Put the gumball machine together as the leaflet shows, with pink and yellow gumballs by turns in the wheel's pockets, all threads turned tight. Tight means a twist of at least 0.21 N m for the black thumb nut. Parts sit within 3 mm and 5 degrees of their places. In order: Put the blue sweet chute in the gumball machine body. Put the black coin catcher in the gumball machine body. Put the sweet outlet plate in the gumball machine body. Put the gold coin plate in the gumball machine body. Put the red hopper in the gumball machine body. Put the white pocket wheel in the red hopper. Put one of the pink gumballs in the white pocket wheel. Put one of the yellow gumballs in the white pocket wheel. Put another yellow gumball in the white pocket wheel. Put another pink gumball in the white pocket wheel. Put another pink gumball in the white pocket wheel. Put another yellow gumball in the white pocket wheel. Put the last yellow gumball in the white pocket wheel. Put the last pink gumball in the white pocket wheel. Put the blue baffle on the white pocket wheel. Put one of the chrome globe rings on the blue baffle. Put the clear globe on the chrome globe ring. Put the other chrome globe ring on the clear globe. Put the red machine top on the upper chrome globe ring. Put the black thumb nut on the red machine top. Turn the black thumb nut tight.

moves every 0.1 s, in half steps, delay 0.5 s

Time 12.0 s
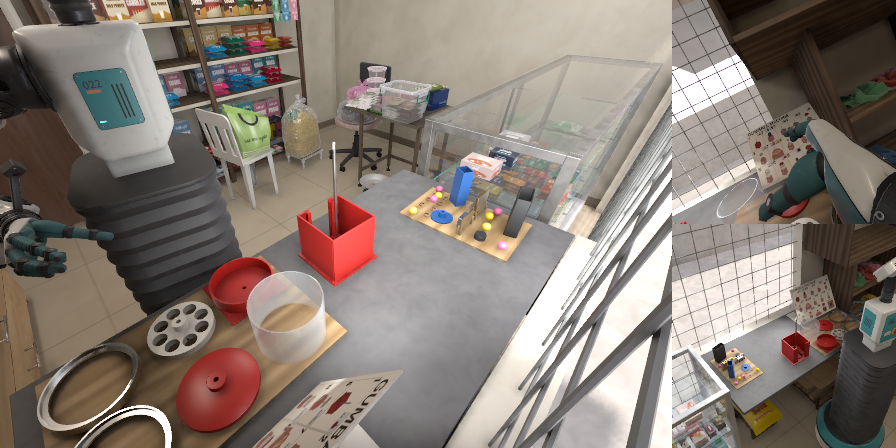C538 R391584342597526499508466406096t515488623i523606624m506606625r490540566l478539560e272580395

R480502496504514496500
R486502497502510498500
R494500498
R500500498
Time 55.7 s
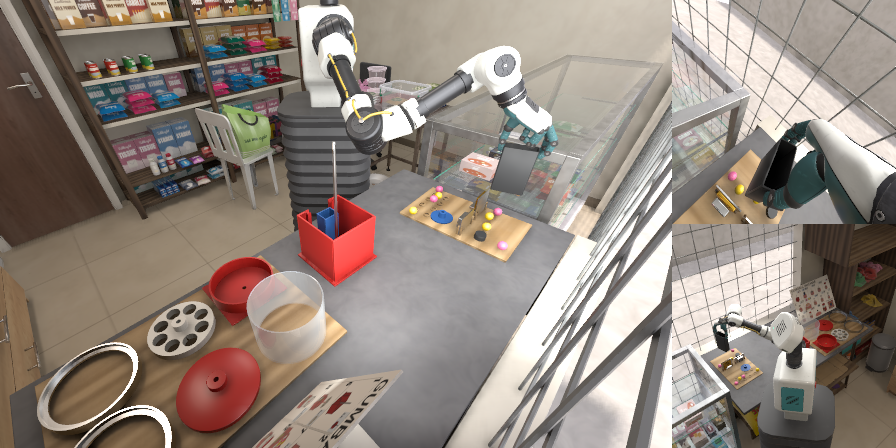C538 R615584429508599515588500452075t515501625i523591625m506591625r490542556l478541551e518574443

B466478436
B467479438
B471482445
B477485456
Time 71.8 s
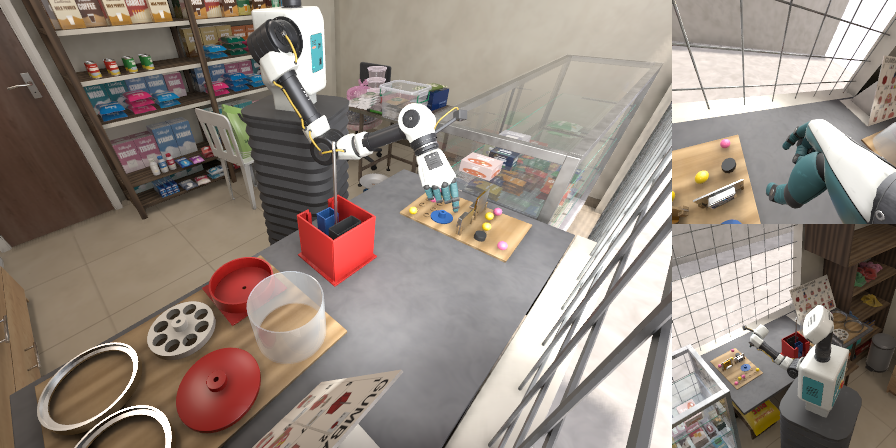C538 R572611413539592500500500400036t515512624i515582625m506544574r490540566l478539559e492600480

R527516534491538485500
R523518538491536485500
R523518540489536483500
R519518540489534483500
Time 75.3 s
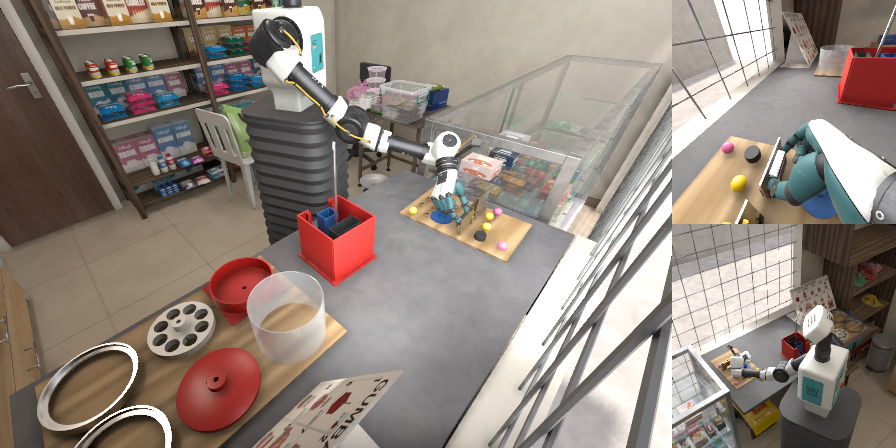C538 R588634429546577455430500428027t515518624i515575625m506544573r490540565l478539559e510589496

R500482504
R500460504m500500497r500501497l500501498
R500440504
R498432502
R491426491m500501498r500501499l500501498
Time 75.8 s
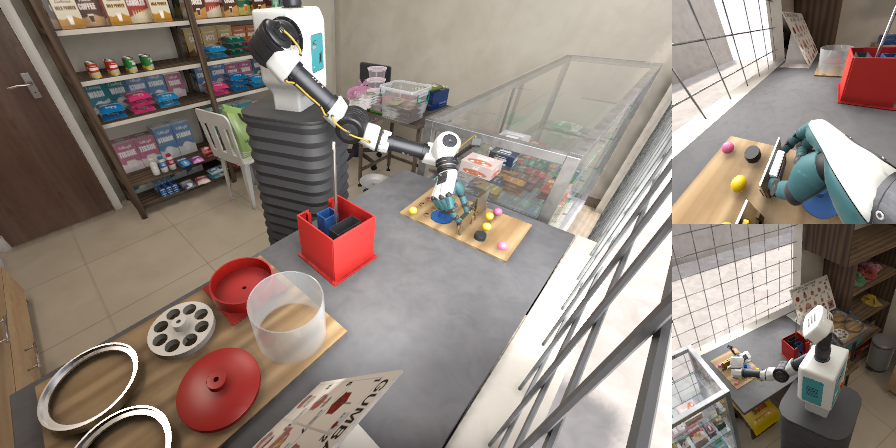C538 R589634429546577455430500428026t515518624i515574625m506544568r490540561l479540555e510589496

R482424473502500502500
R466422451502498502500
R455426436502496500500r499501499
R441430433500494500500
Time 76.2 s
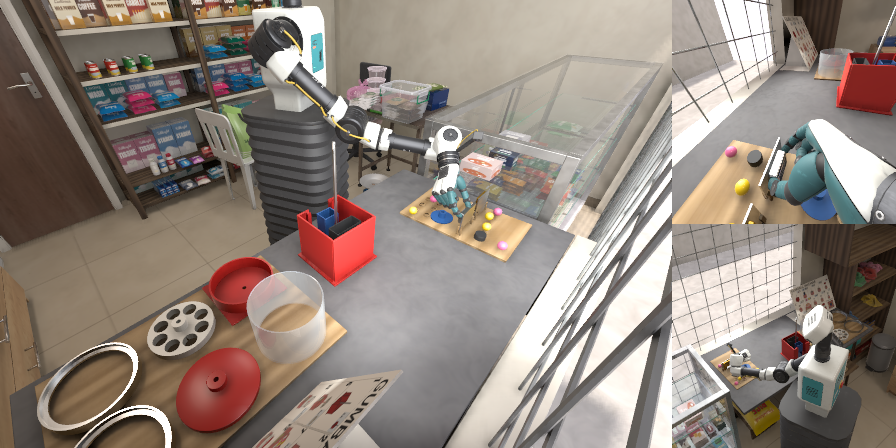C538 R589627429546577455430500428026t515518624i515574625m506544564r490541557l478541553e510589498

R433430437500490500500
R424432448498486500500
R417434459498484500500
R418444472498484500500
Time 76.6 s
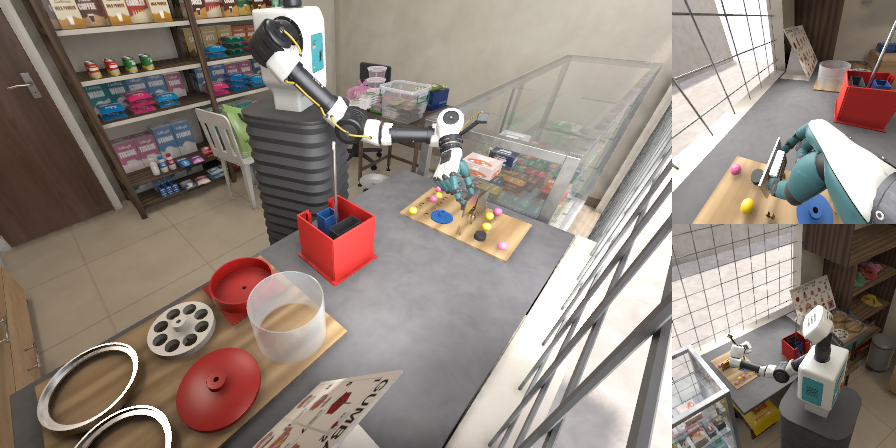C538 R586614424546578456431500428026t515518624i515574625m506545563r490542557l478542551e509590496

R427452480500486500500
R451468490500490500500
R478482498
hold
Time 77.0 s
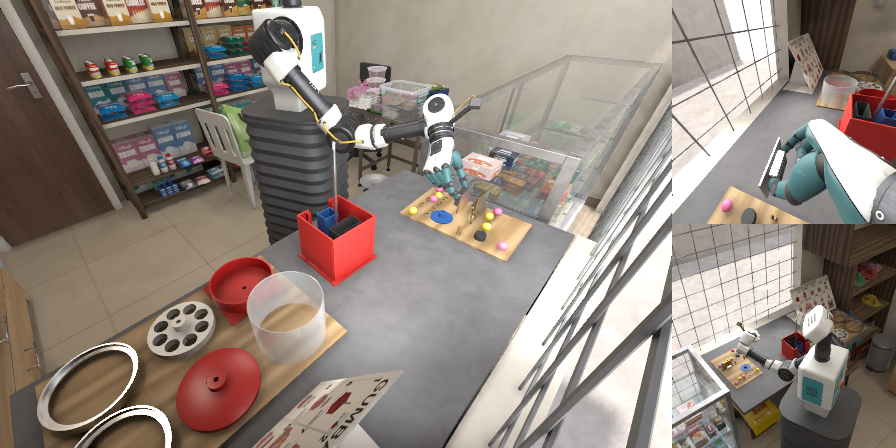C538 R573601411549578460436501423026t515518624i515574625m506545563r489542556l478542551e502595489

hold
B500501498
B501506489
B503515473
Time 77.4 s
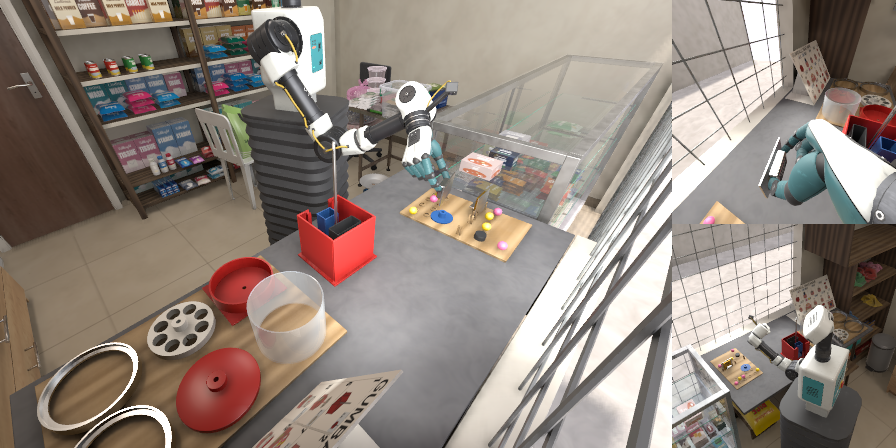C538 R559592407553577465444501417026t515518624i515574625m506545563r489542556l478542551e493600483

B505524456
B506531443
B507535436
B508537434
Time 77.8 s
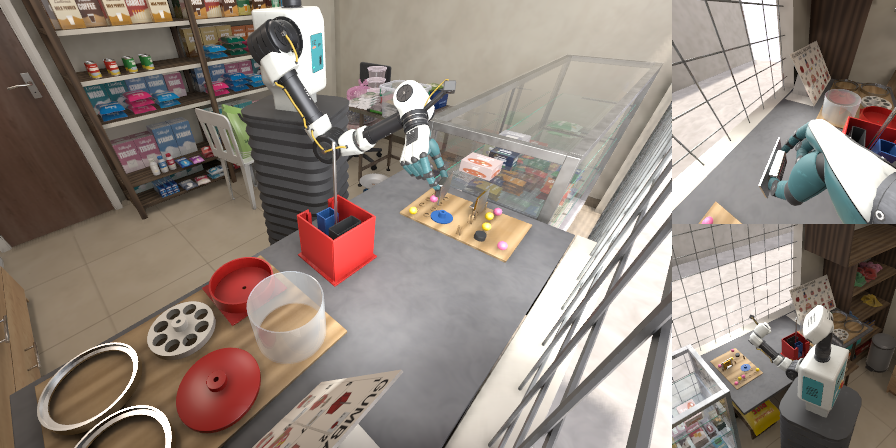C538 R559592407553577465444500417026t515518624i515574625m506545563r489542556l478542551e493600483

B508534438
B506528448
B504519463
B502509482
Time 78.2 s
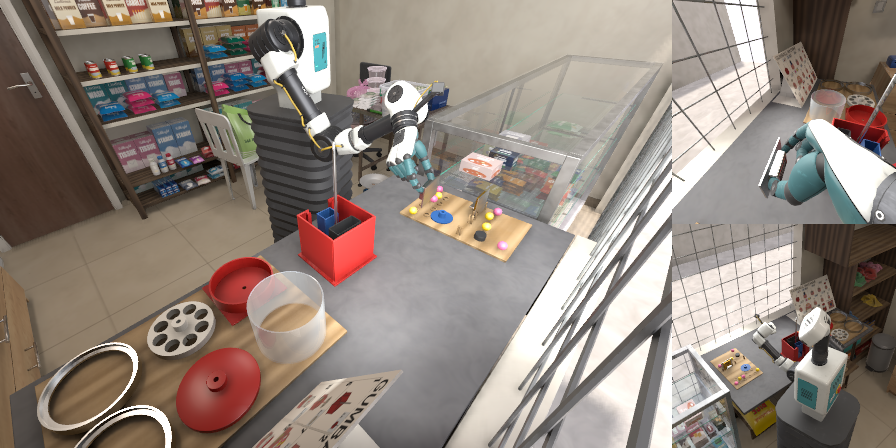C538 R547592404548577459435500424026t515518624i515574625m506545563r489542556l478542551e492600488

hold
hold
hold
hold
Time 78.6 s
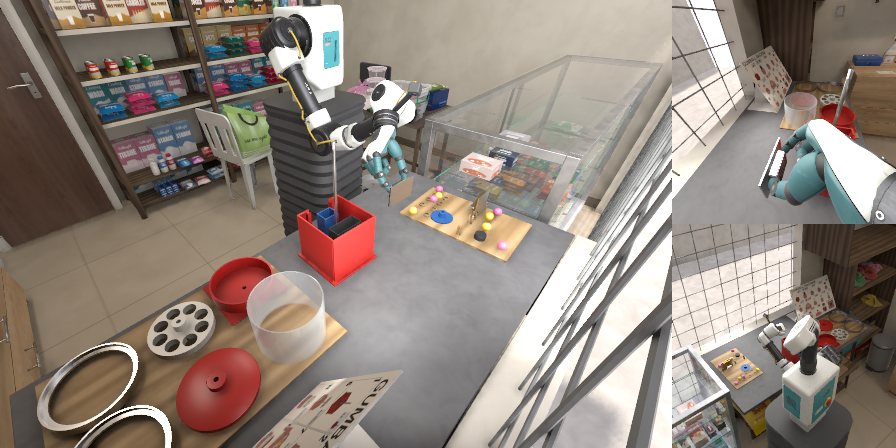C538 R531592404540577451423500437026t515518624i515574625m506545563r489542556l478542551e489600495

hold
hold
hold
hold
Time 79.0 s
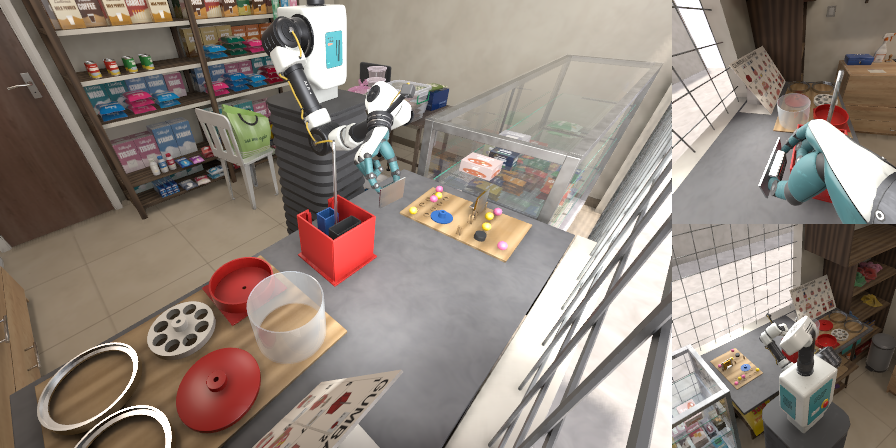C538 R527592403539577450420501439026t515518624i515574625m506545563r489542556l478542551e489600496

R467482507496492498500t500513498r500501500
R438470517492482495500
R413466539494476496500
R405478557498476498500
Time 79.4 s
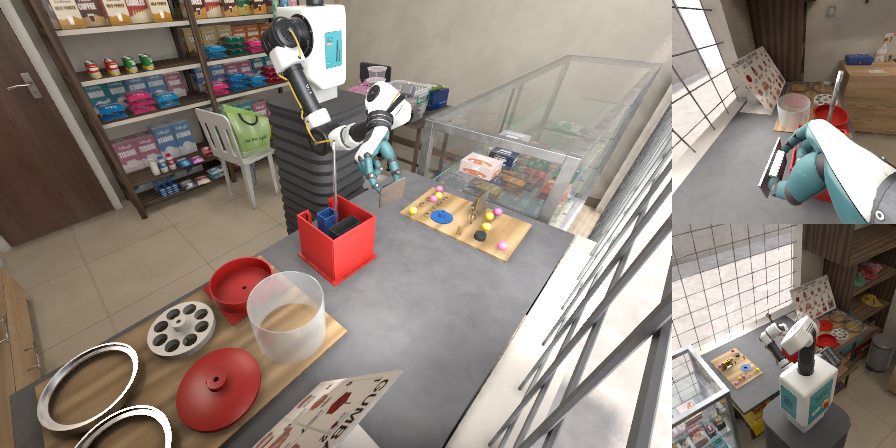C538 R527592404539577450421500439026t515518624i515574625m506545563r489542556l478542551e489600497

R403498563498484500500
R403520555498496500500
R399538534498506500500
R399542510500512502500
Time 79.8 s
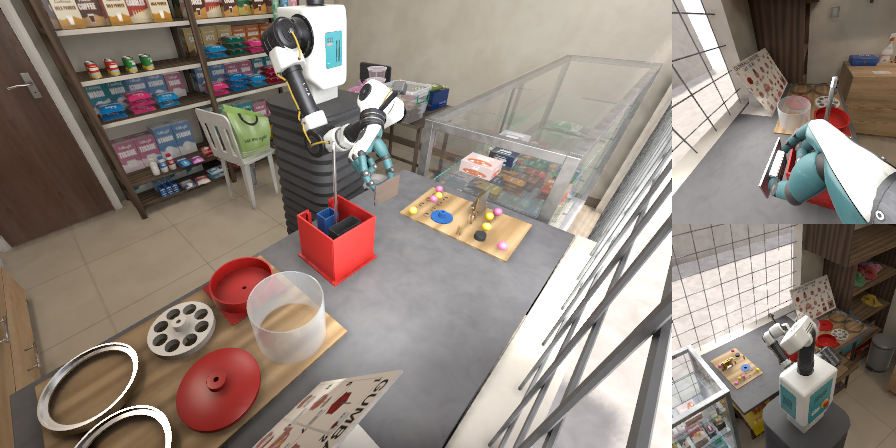C538 R522590405542576450424500435026t515518624i515574625m506545563r490543556l478542551e483603496

R410540499500514502500
R430532497500512500500
R462518501500508500500
R488504501
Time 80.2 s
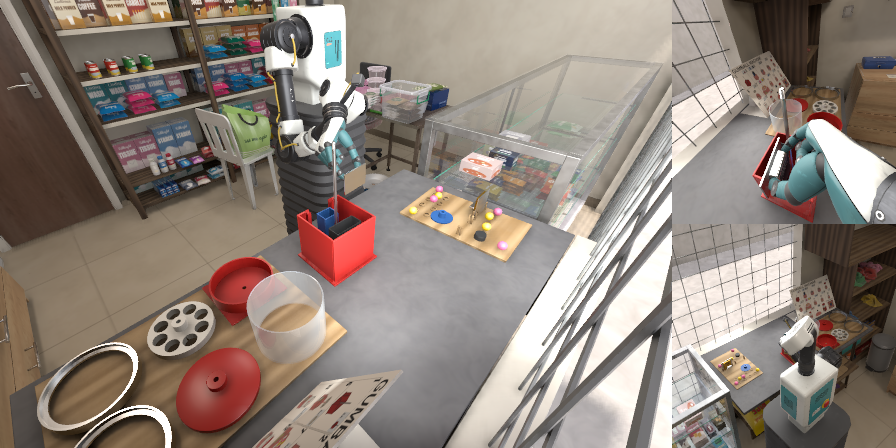C538 R503589415549574454431500427026t514518624i515574625m506545563r490543556l478542551e457609499

hold
hold
hold
hold
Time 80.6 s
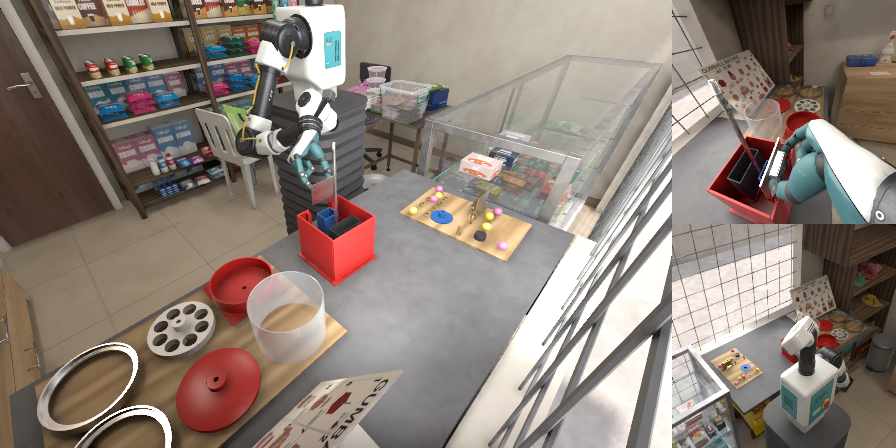C538 R485598416545574450426499433026t514518624i515574625m506545563r490543556l478542551e425602497

hold
R502498502
hold
R504498500
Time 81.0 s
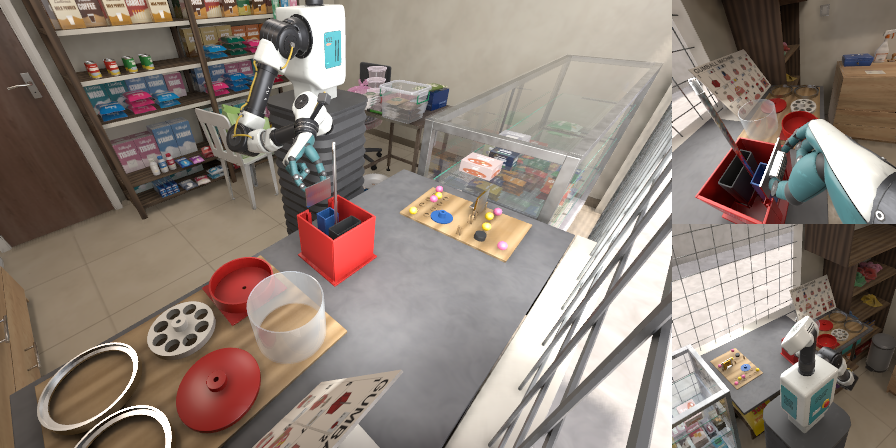C538 R483599416544574449425499434026t514518624i515574625m506545563r490543556l478542551e421600496

R504498500
hold
hold
R504500502502500500500t502513498
R506502502504502500500
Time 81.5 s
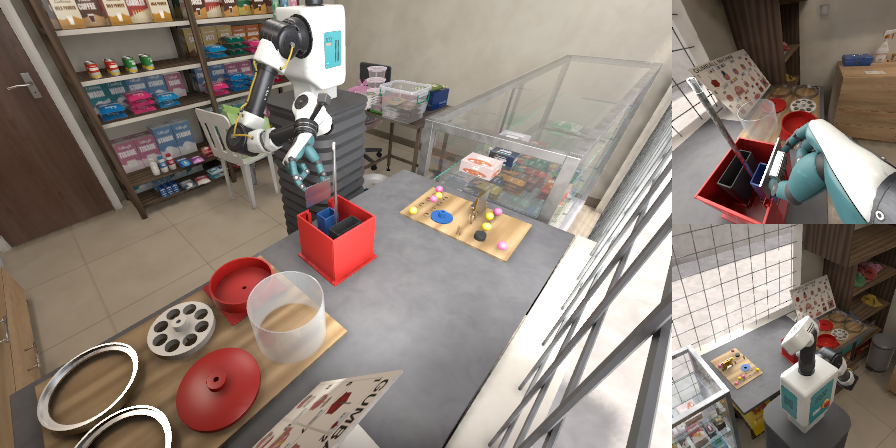C538 R483599416544574449425499434026t514518624i515574625m506545563r490543556l478542551e421600496

R506506502
R506508502
R504510502
R502510502
R502510502
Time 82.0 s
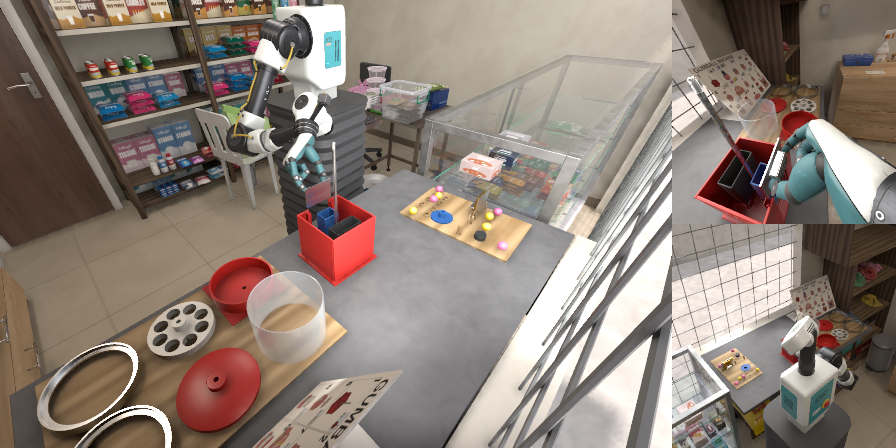C538 R483599416544574449425500434026t514518624i515574625m506545563r490543556l478542551e421600496

R502510502
R502510502
R502510502
R504510502
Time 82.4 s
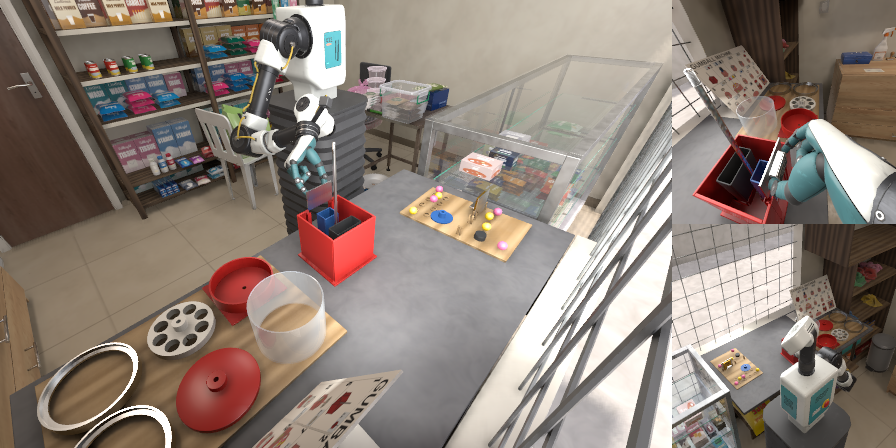C538 R484601416543575450424500435026t515518624i515574625m506545563r490543556l478542551e423602497

R504506502
R502502502
hold
hold
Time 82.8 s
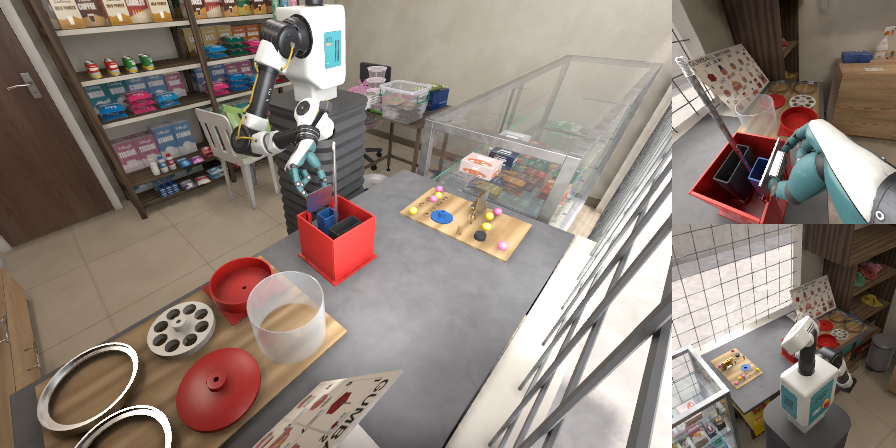C538 R483604416543575450424500435026t515518624i515574625m506545563r490543556l478542551e423602499

hold
hold
hold
R504496502
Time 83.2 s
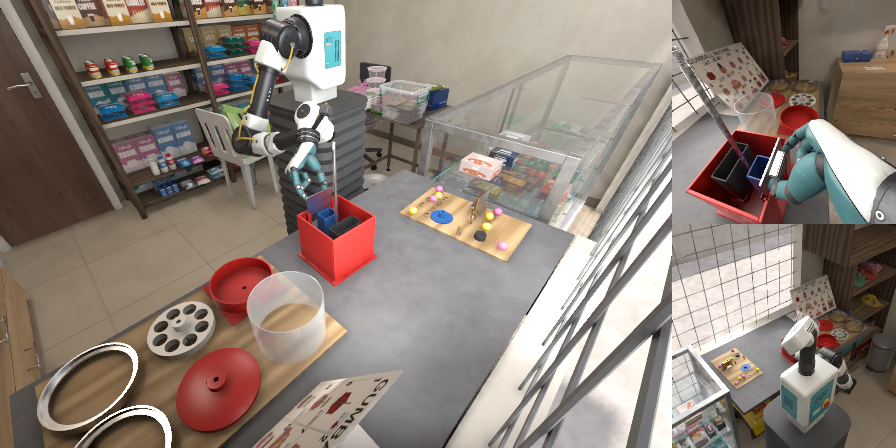C538 R483606416543575450424500435026t515518624i515574625m506545563r490543556l478542551e423603500

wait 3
R504518500496500498500
R504540500492500495500
R502564502
R502572502
R504588500
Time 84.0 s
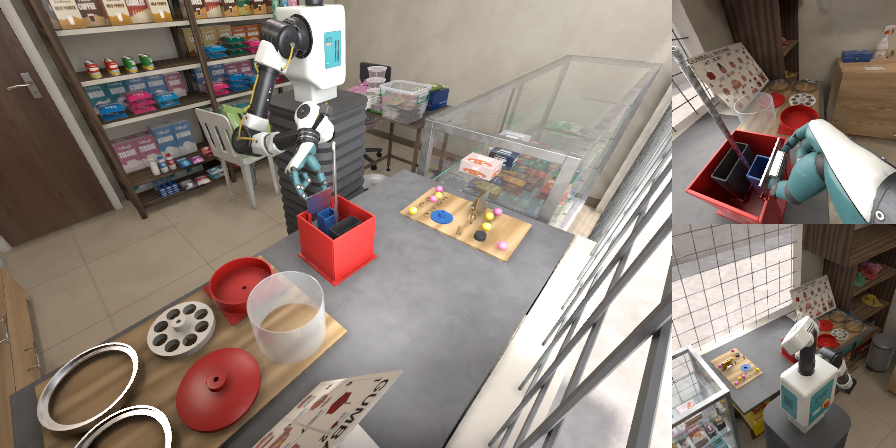C538 R483605416543575450424500435026t515518624i515574625m506545563r490543556l478542551e423603500

R506608494
R511588487t497512498
R508560495t502512498i502487498
R504540498t506513498
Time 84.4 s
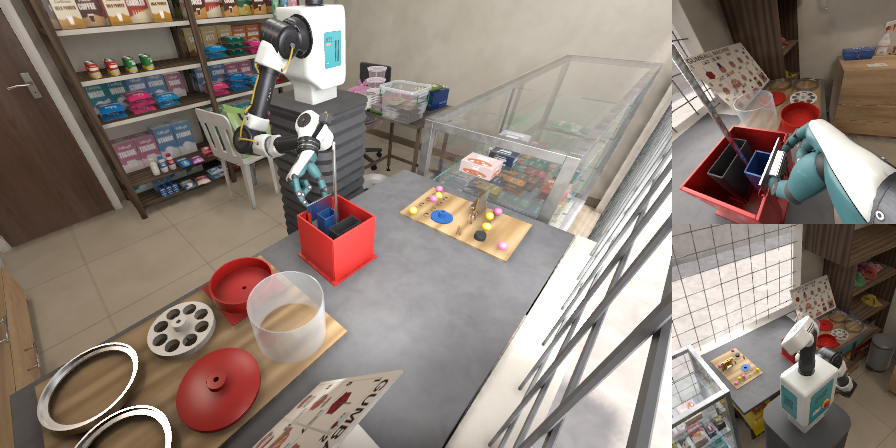C538 R483612416545571447424499435024t519521624i515576626m506545563r490543556l478542551e422604507

R504526500
R506512498
R506504498t506512498
hold
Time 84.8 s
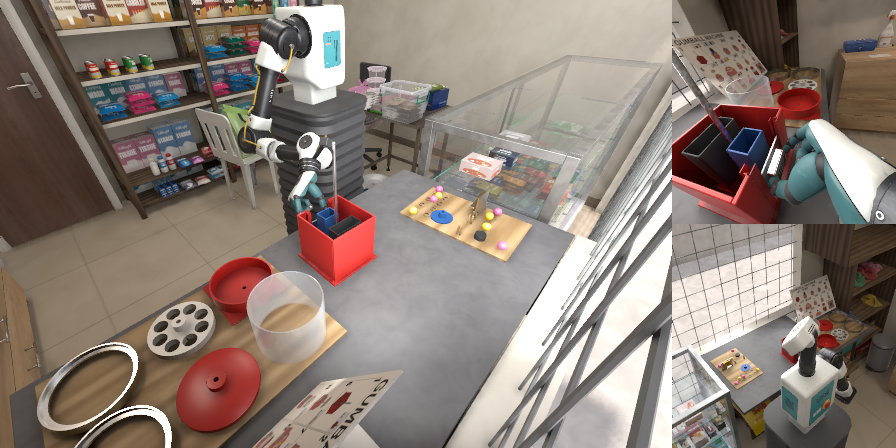C538 R483628416545573448424500435025t514519624i514575625m506545563r490543556l478542551e425607513

hold
R504498500500500500500
hold
hold
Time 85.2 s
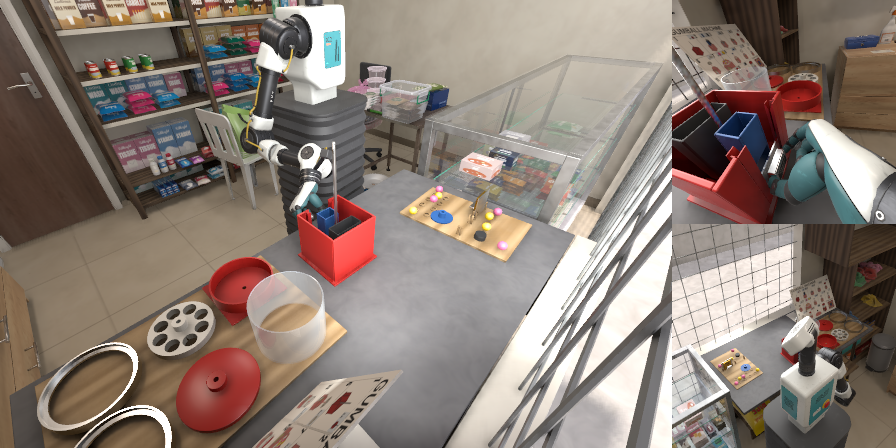C538 R483635416545573448424500435025t516520624i514576625m506545563r490543556l478542551e426608515

R504496498
Rt505511498i501488498
Rt502505499i500495499
Rt500499500i500501500
Rt500497500i500502500
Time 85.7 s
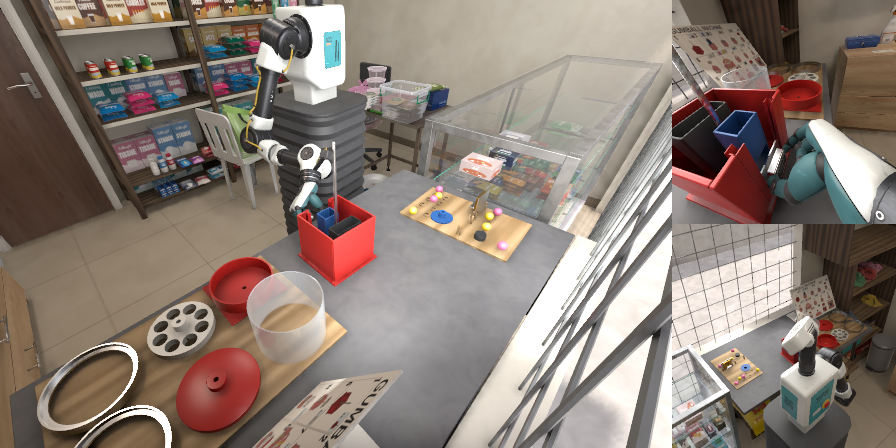C538 R483635417545573448425500434025t517520624i514576625m506545563r490543556l478542551e426608516

Rt501496500i500503500
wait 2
Rt502496501
Rt502495501
hold
Rt502494501
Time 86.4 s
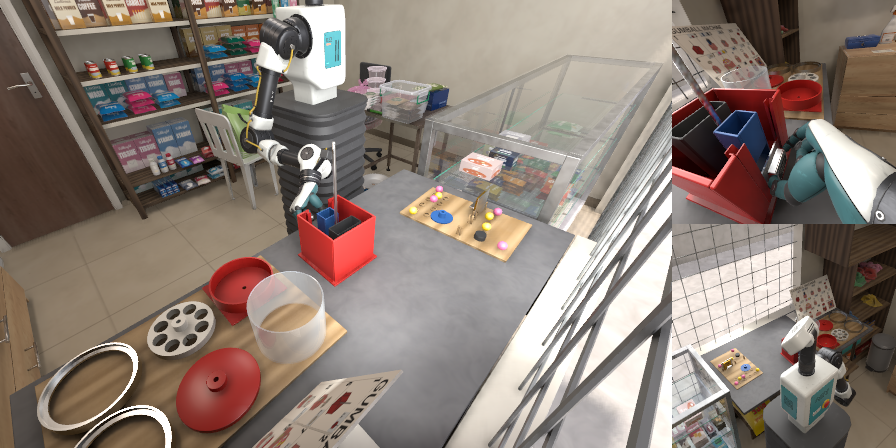C538 R483635416545573448425500434028t516519623i514579625m506545563r490543556l478542551e426608516

Rt503493501
hold
Rt503493500
R502488504t503492500
R491468517
R484446529500496504500t504492500
R491428533501488510500t500499500m500499503r500499502l500499502
R507416533503478516500t496510501i501491500m500499512r500497510l501497509
R532404529501470516500t496513501i501488500m500499511
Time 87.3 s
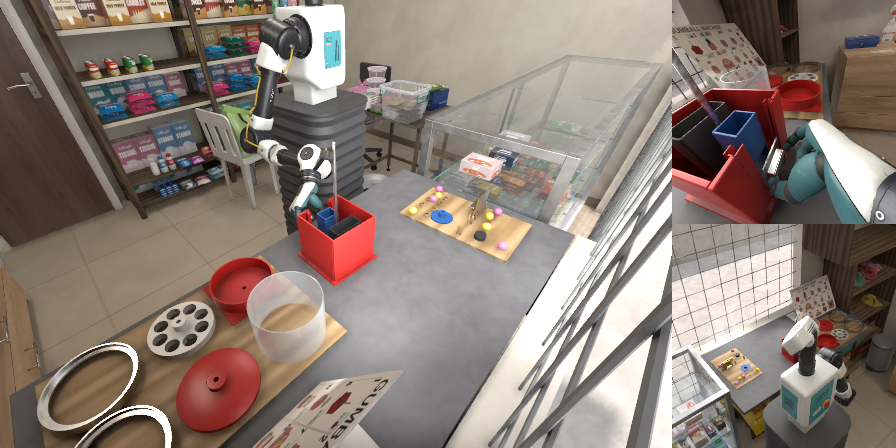C538 R483635416545573448424500434029t516518624i514580625m506545563r490543556l478542551e426608516

R554402524501466516500t497512500i501489500
R573414516503464512500t499504500
R584434509507462511500t500504500
R590458499509460509500t500501499i500497499
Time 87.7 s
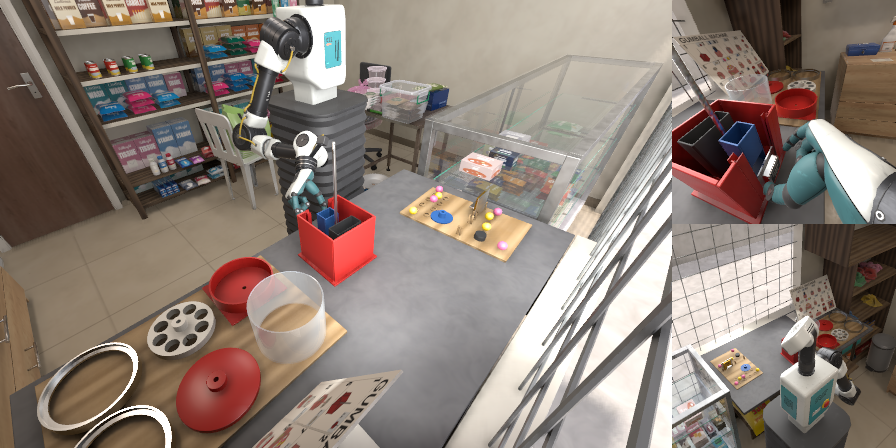C538 R481625422545575451428497431036t519511624i514580625m506544565r490542557l478541552e419605516

R593478491511460509500t500501500i500499500
R595492487511460507500t500503499i500497499
R599496486512460505500t500508499i501493499m500500498r500500498l500500498
R599500486512460505500t500512497i501489497m500500497r500500497l501500497
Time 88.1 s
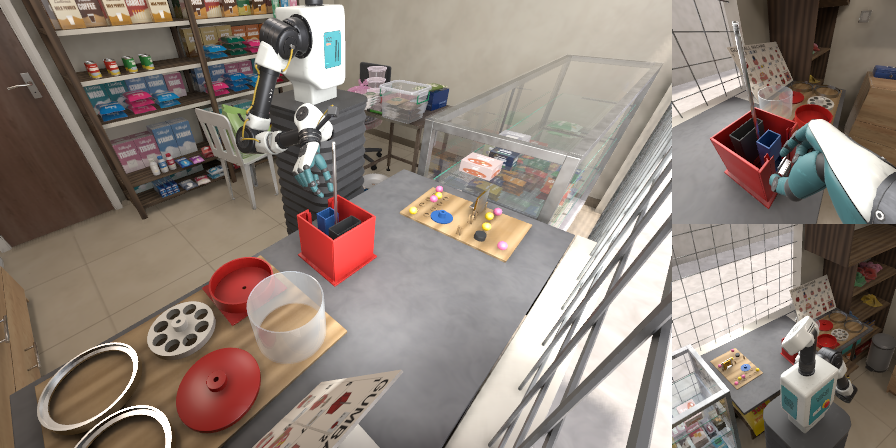C538 R493606427548580465449493414017t515524625i515568625m506543574r490540566l479539560e428607510

R601500488511460507500t499499501i499503501m500500499r500500499l501500500
R603502490511460509500m500500502r500500502l500500502
R607502494509460509500l500500502
R612504499507460509500
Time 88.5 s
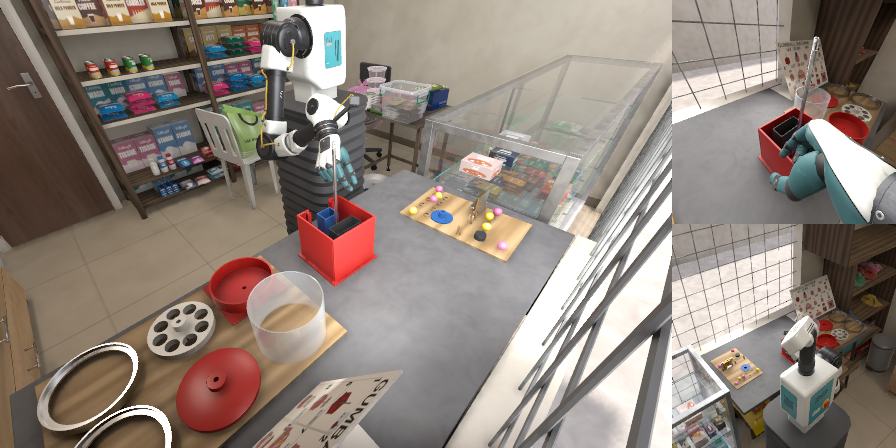C538 R512604425551585485474498403011t516528624i516564625m506543574r490540566l479539559e447610503

R618506505506460506500
R619506511503462508500
R619508517499464508500
R620510525495466508500
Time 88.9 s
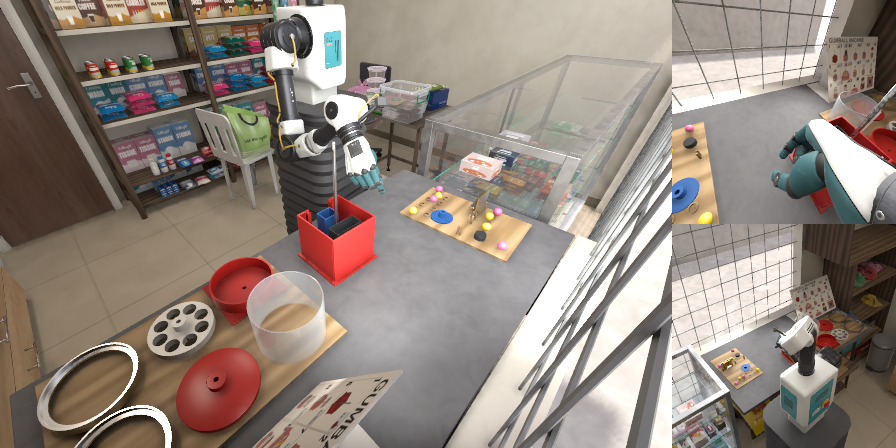C538 R529605423548588503498504400011t515528624i515565625m507543574r490540565l479539559e461609498

R618512531493468508500
R616514535491470507500
R615514539490470505500
R613514541488470505500
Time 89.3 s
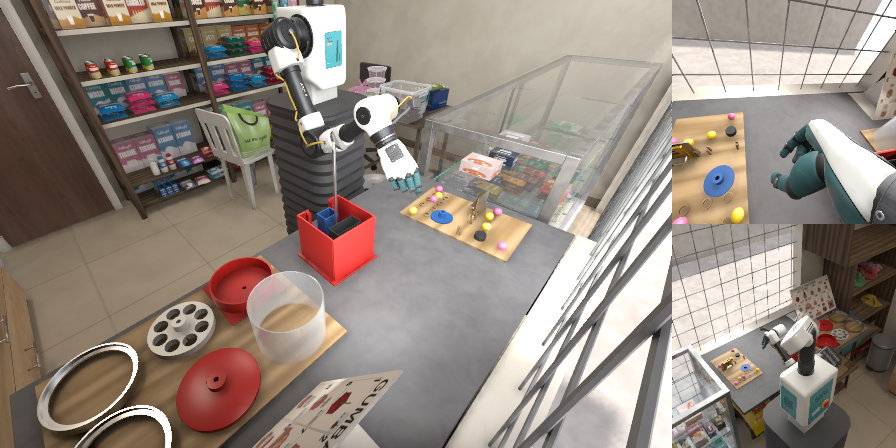C538 R552607425540590518525509403013t514527625i515566626m507543574r490540566l479539560e483603496

R611514543488470505500
R613514547488470505500
R607514546488472505500
R593510541488476503500
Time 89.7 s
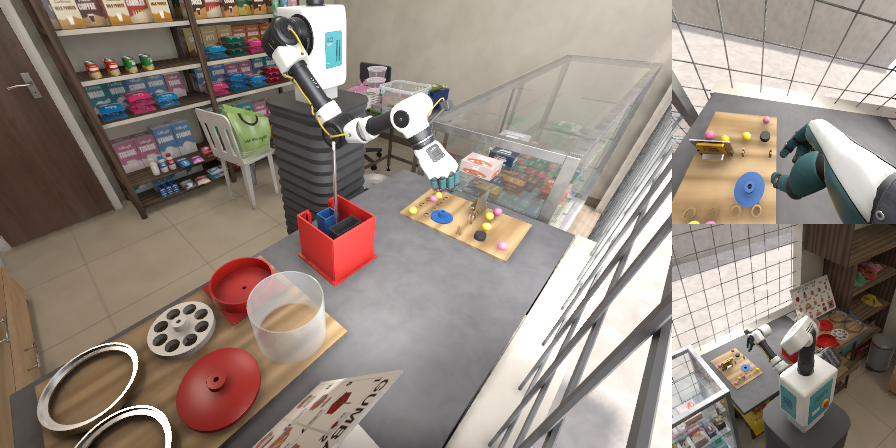C538 R576610430530593523545507411013t514527625i515566626m507543574r490540566l479539560e501594498

R570508532490482501500
R537504519494490500500
hold
R498498502498500500500
